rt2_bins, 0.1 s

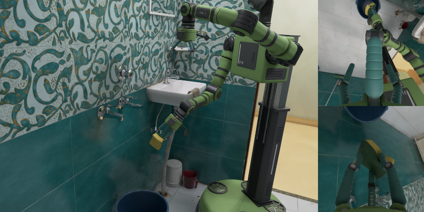R 571 -69 707, 64 -5 -77, -22 94 -24, 45. L 477 -9 1140, 0 0 -100, 0 -100 0, 102. Camera 1016 1140 1290, -32 -90 -30, -94 33 4

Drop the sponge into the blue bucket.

0 136 128 121 127 132 125 145 128 128 128 128 128 128 0
